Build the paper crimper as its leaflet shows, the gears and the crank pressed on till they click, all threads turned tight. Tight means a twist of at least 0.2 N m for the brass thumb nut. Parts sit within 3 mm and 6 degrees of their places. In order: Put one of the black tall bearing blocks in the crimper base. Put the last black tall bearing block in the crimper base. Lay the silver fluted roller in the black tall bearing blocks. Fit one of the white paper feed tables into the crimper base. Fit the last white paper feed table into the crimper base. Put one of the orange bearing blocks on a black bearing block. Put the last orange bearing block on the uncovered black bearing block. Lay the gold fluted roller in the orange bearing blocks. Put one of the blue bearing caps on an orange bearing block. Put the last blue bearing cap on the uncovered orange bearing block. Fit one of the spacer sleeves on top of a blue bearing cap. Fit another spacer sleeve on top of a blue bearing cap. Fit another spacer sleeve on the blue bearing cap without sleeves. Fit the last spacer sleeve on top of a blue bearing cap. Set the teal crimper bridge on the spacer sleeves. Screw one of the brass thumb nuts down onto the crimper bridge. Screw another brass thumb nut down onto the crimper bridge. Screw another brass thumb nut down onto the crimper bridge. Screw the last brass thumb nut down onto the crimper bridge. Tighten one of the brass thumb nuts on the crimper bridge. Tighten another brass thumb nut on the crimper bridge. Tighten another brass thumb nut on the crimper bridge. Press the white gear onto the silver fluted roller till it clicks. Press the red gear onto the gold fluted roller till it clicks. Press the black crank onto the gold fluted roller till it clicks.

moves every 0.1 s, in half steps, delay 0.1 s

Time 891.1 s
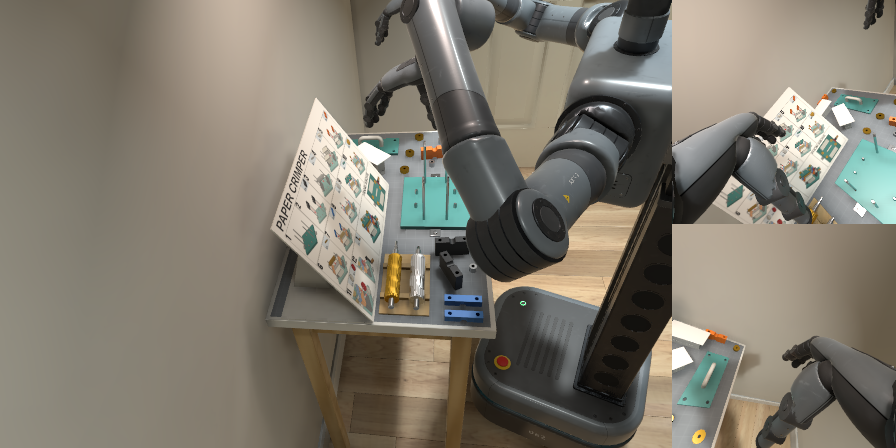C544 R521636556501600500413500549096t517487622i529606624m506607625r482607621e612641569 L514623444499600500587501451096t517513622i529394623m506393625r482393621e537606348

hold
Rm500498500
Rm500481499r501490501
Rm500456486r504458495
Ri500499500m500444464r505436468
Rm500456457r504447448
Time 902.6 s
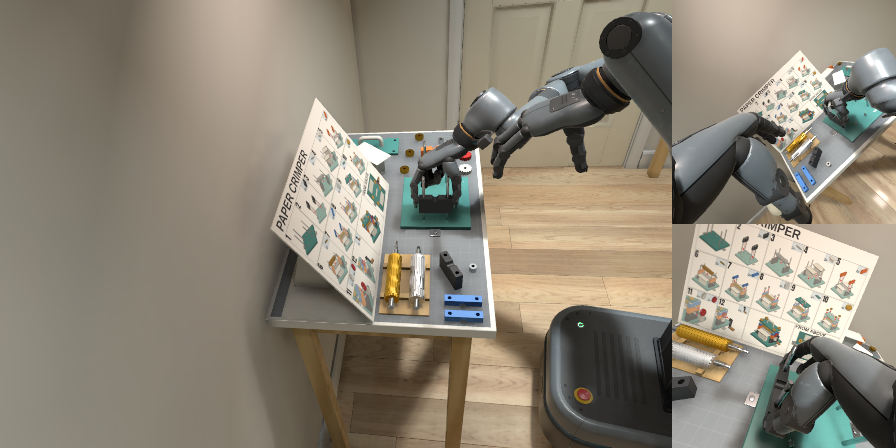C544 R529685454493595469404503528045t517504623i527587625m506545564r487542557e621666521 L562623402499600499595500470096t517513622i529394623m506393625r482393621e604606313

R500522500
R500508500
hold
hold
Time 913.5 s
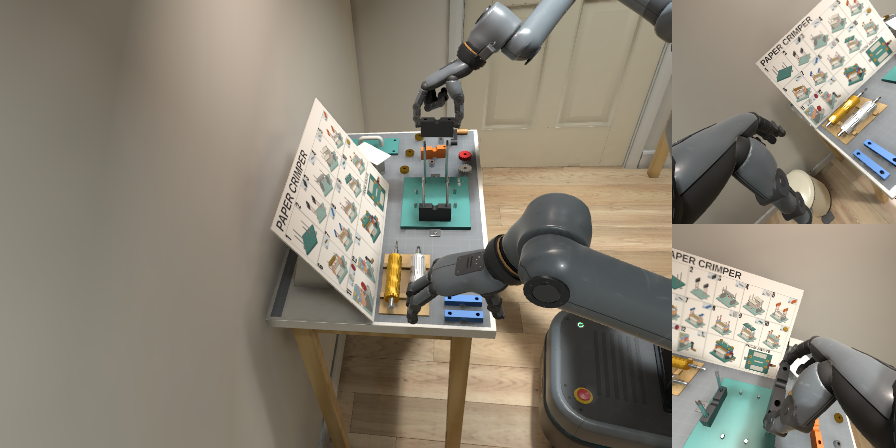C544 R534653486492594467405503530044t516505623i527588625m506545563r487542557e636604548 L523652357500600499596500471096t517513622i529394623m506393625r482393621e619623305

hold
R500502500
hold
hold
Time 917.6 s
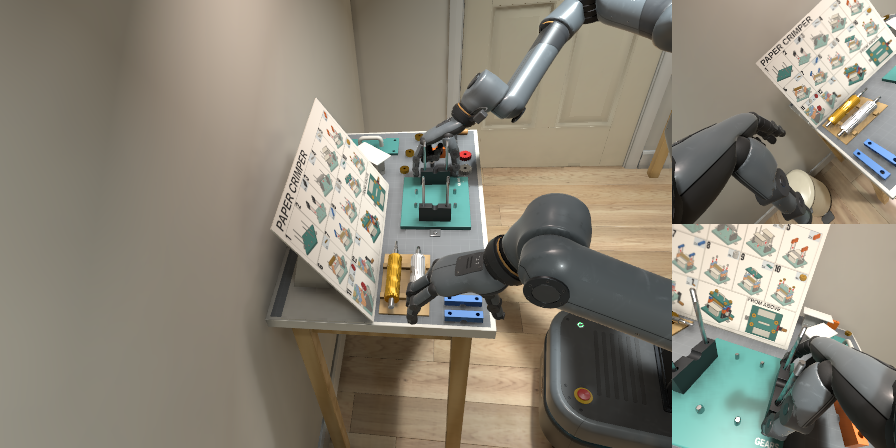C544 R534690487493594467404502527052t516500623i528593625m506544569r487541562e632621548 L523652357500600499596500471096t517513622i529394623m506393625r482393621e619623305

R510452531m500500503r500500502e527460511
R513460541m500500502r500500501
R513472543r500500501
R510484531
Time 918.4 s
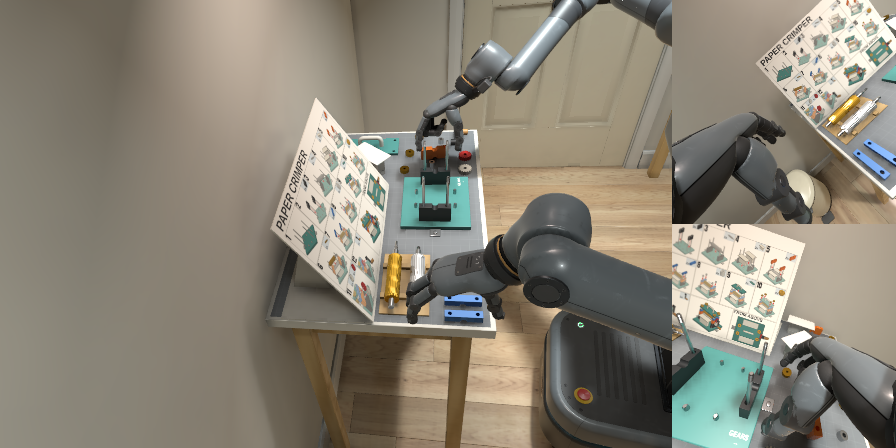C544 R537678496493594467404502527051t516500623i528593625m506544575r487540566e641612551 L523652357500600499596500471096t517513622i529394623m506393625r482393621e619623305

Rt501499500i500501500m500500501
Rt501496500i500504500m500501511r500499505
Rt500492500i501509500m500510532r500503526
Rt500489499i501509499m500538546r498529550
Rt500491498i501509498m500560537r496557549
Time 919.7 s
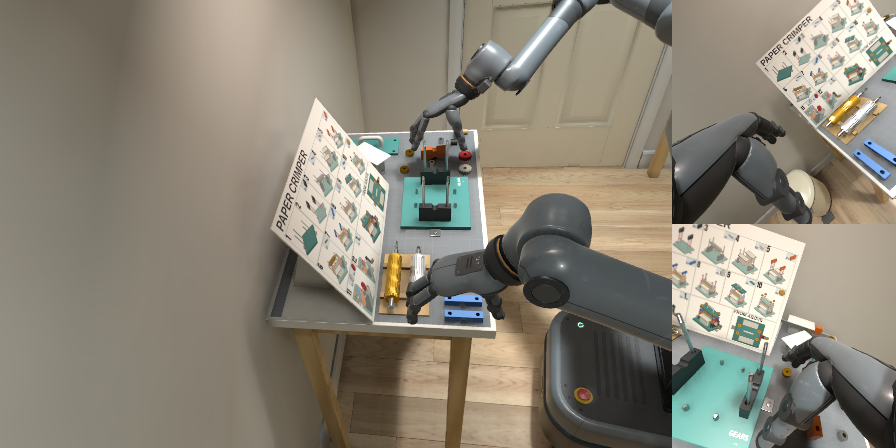C544 R537678496493594467404502527096t517487622i529605624m506607624r482606621e641612551 L523652357500600499596500471096t517513622i529394623m506393625r482393621e619623305

R497442488502500500500t500510502i499489501m500488500r501488500
R495420472506498503500t500512501i499489500m500488500r501488500
R491414457509498505500t500512501i499492499m500489500r501488500
R484424433511498505500t500508500i499493499m500488500r501488500e459470478
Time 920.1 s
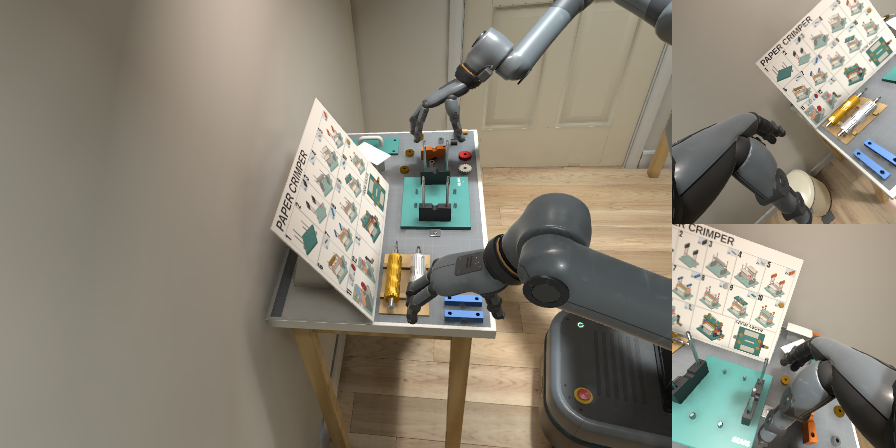C544 R536668494492595469404501527084t517495623i528594626m506597625r483596621e640609550 L523652357500600499596500471096t517513622i529394623m506393625r482393621e619623305

R481444418515498506500i499489500m500488500r501488500e440476468
R477468404515498506500t500503498i499489500m500488500r501488500e427488460
R474488398515498506500t500508499i499489500m500488500r501488500e420500455
R474506398515496508500t500511500i500495500m500495500r500495500e417504445
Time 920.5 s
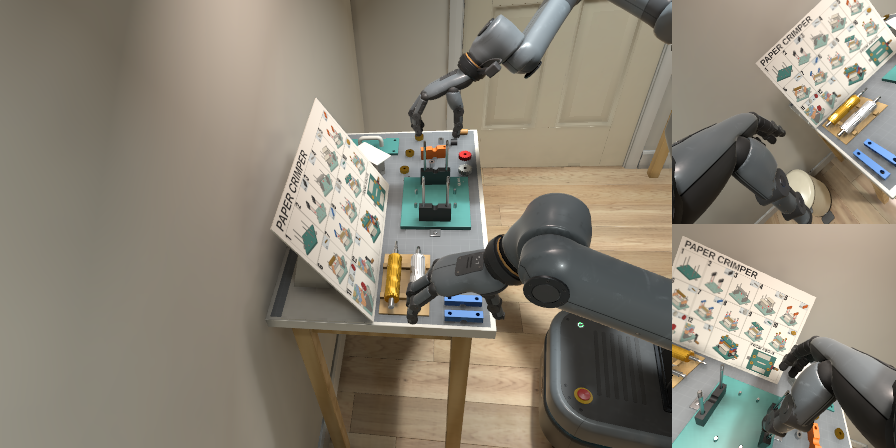C544 R531655474488597479403493525060t517504624i527581625m506581625r484580621e624604541 L523652357500600499596500471096t517513622i529394623m506393625r482393621e619623305

R476518398513496509500t500512500i500495500m500495500r500495500e421508438
R477526400513498509500t500501500i500499500m500499500r500498500e422514428
R477532402513498509500t500509499i499492499m500495499e427514422
R477538404513498509500t500501500i500497500m500498500
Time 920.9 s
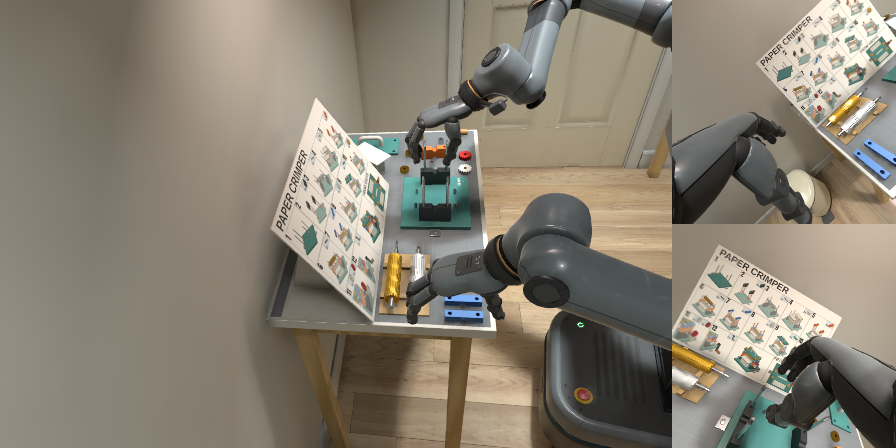C544 R526658456483598488404486522044t517515624i526576625m506576625r485574621e611605530 L523652357500600499596500471096t517513622i529394623m506393625r482393621e619623305

R479542406513498509500t500505500
R480546408513498509500t500509499i500496499m500498499
R480550410513496509500t502524495i499488497m500493498e455526404
R478552410511496509500t500503500i500499500m500499500e465526405
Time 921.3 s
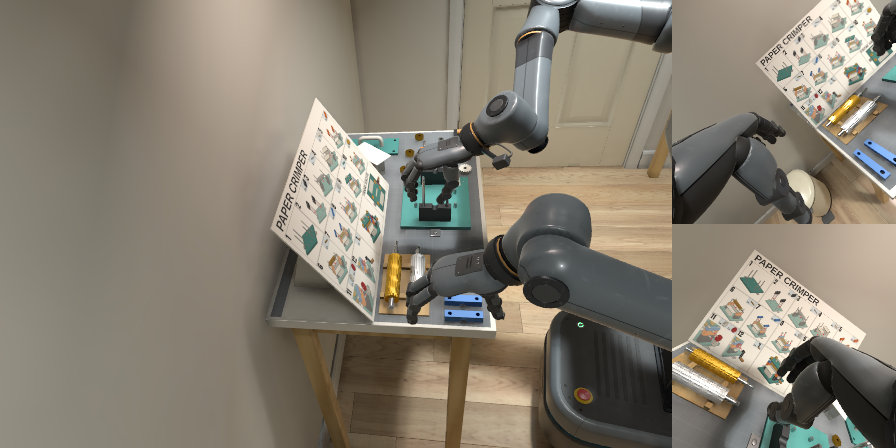C544 R521669433477597499404477519033t517522623i526570624m506572624r485574621e596612506 L523652357500600499596500471096t517513622i529394623m506393625r482393621e619623305

R478554412509498507500t500494501i500505501m500502501e473530404
R479558418506500503500i501509502e479540406
R479556424e488542413 Le502492498
R483552440m500501500e498538430
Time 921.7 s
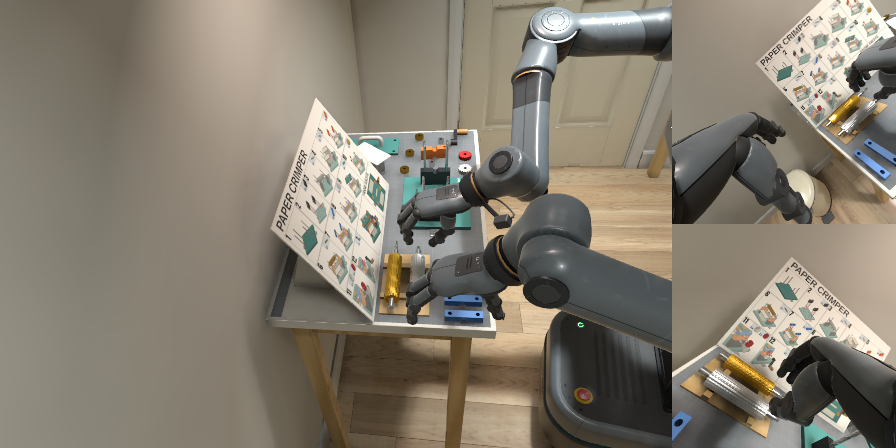C544 R516679416473596505405473516033t517523623i526572625m506572624r485574621e592617490 L523652357500600499596500471096t517513622i529394623m506393625r482393621e619623305

R487540459e500530450 Le498506498
R494520481
hold
R498498502
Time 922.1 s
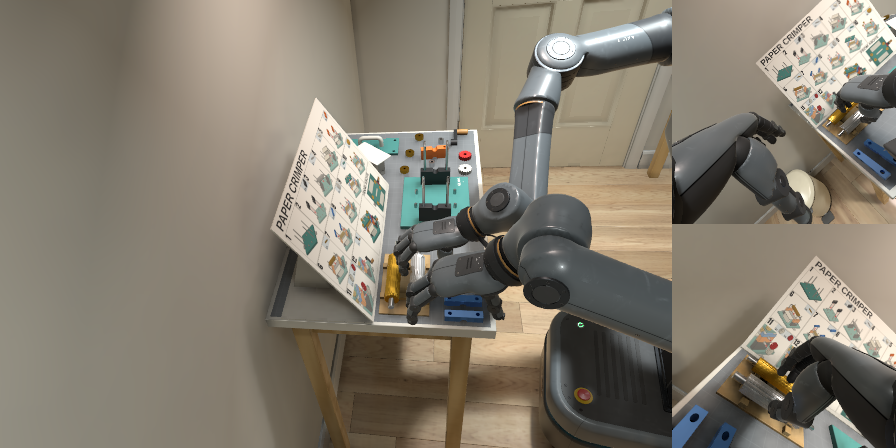C544 R514687406473596505405473516036t517520623i526574625m506573624r485574621e591624478 L523652357500600499596500471096t517513622i529394623m506393625r482393621e619623305

hold
R500504502
R500520502
R500534502
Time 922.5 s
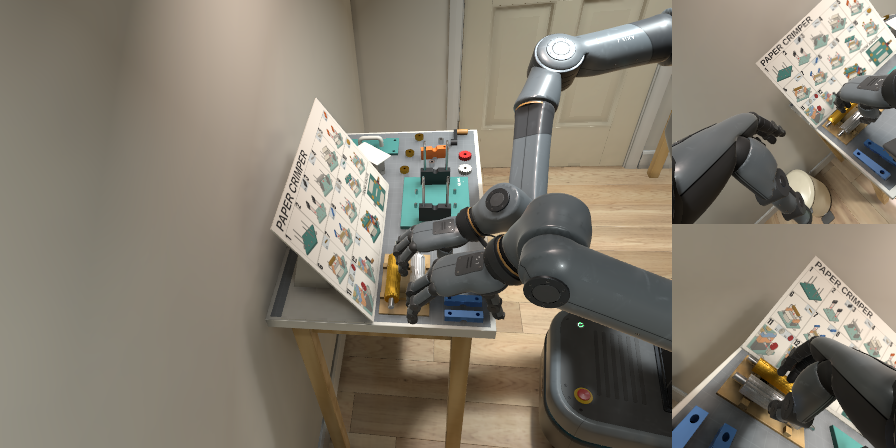C544 R514688407473596505405473516036t517520623i526574625m506573624r485574621e592625478 L523652357500600499596500471096t517513622i529394623m506393625r482393621e619623305

R500538502
R502534502
R500518500
hold
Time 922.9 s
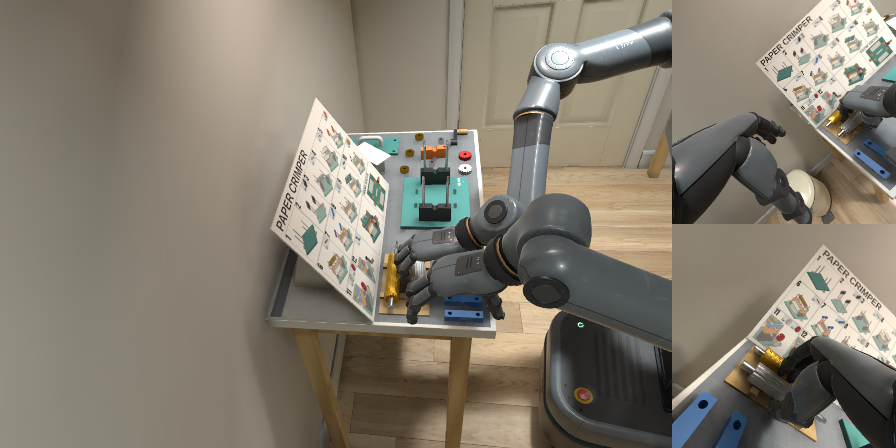C544 R514695407473596505405473516036t517520623i526574625m506573624r485574621e592629477 L523652357500600499596500471096t517513622i529394623m506393625r482393621e619623305

R500502500
hold
Rt500502500i500496500m500498500r500497500
Rt500505500i499494500m500495500r500495500
hold
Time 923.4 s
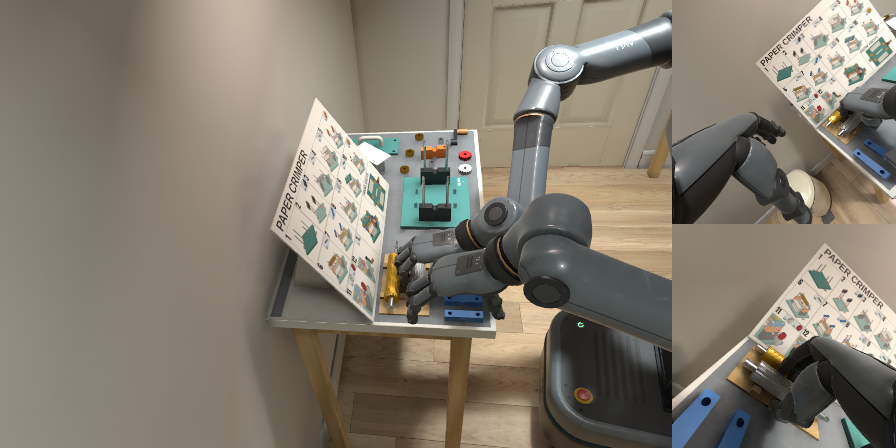C544 R514695407473596505405473516035t517521623i526572625m506572624r485573621e592629477 L523652357500600499596500471096t517513622i529394623m506393625r482393621e619623305

Ri500499499m500495500r500495500
Rt500504500m500495500r500495500
Rt501502500i500496500m500499500
Rt501509498i499493499m500499499r500498499
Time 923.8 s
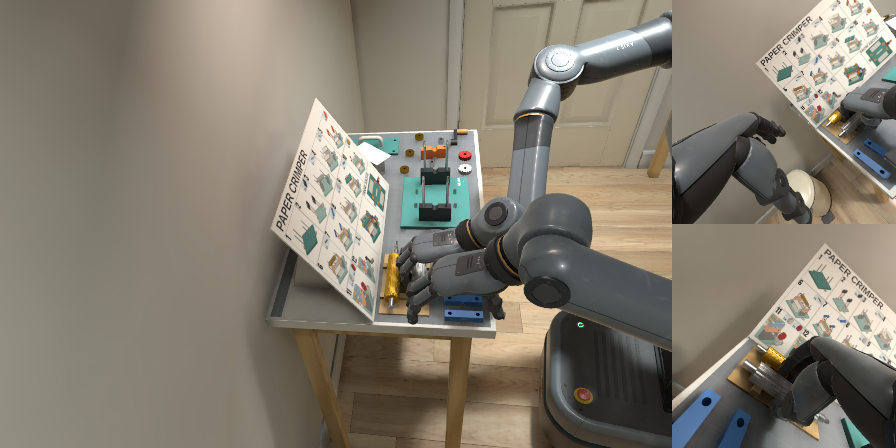C544 R514695407473596505405473516029t516523624i526569624m506568625r486568621e592629477 L523652357500600499596500471096t517513622i529394623m506393625r482393621e619623305

Rt502516496i499489498m500497498r500497499
Rt502520495i499489497m500495498
R500502502500500502500t502520495
Rt502521494i499489497
hold
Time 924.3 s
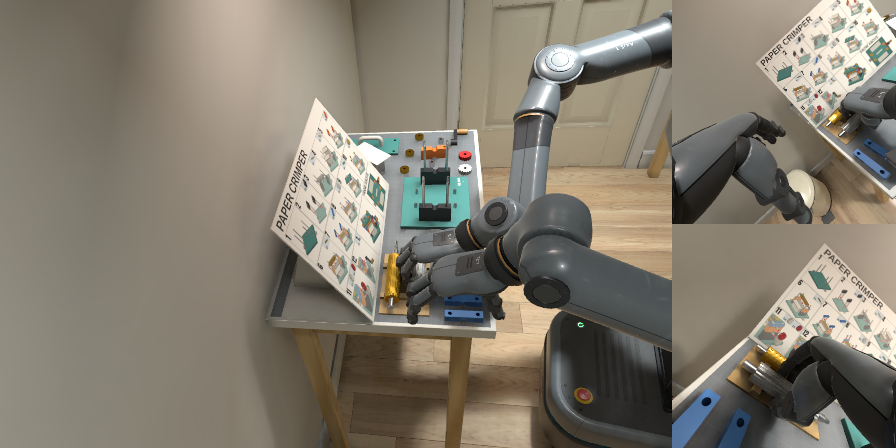C544 R514695407473596505405472516027t517523623i525567625m506568624r486568621e592629477 L523652357500600499596500471096t517513622i529394623m506393625r482393621e619623305

hold
Rt502521495m500495499
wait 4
R498498502
R498480502e498482504
R500454504
R504428514t502520494i499488497m500494498r500497499
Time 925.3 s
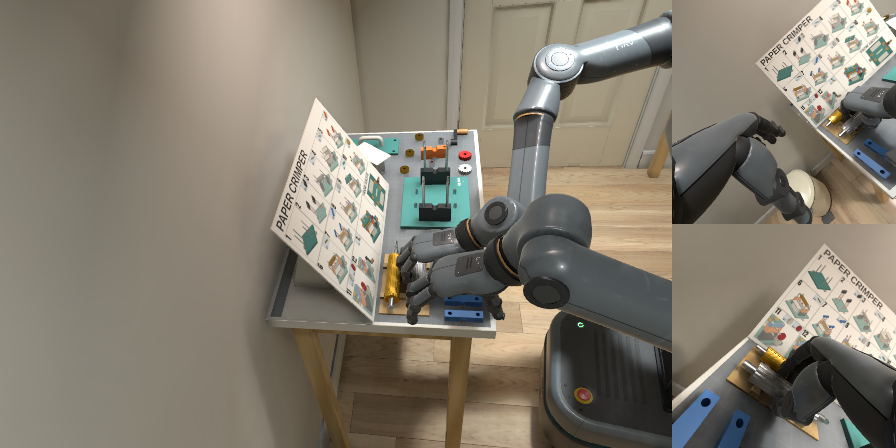C544 R514694407473596505405473516025t516525624i525566624m506567625r486567621e592627478 L523652357500600499596500471096t517513622i529394623m506393625r482393621e619623305

R509412527
R513408545e501444562 L502498502
R519414560e508440574
R522422572e515446583
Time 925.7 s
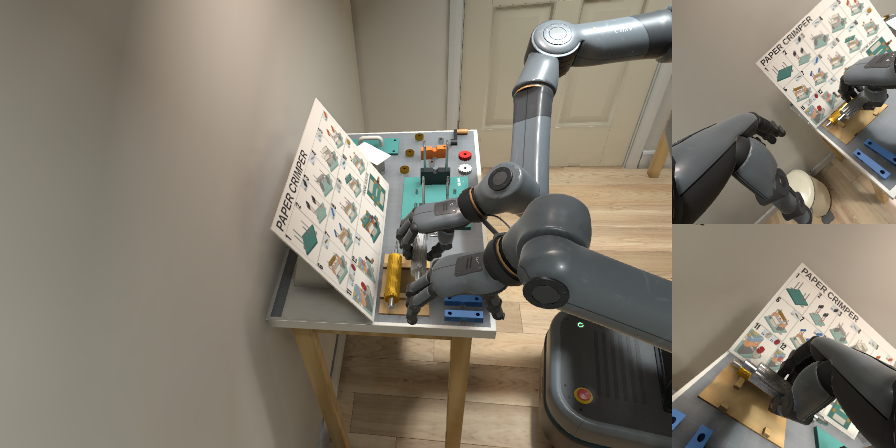C544 R515677412472596505405472516024t517525623i525566625m506567625r486567621e591618487 L523652357500600499596500471096t517513622i529394623m506393625r482393621e619623305

R523428578e522456584
R523434582500500498500e527460583
R526442588e536464587
R529452593e544468588
